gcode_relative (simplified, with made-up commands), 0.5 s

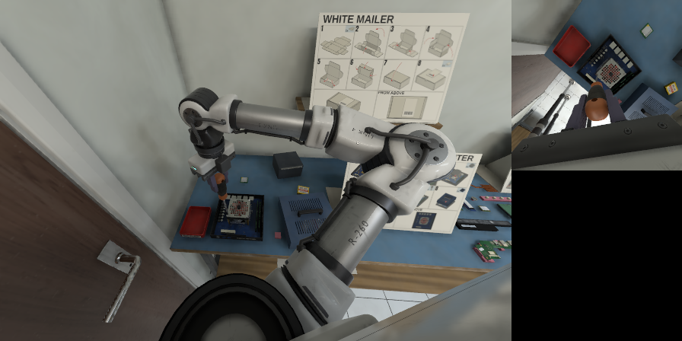R 588 -14 246, 0 -1 -100, 60 -80 1, 31. Base. Head -16 45. Camera 248 -23 621, 68 -20 -71, -28 -96 0

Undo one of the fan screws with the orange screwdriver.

G91 G1 X-1.5 Y0.5 Z-6.2 A0.5 B0.3 C37.8 S21.5
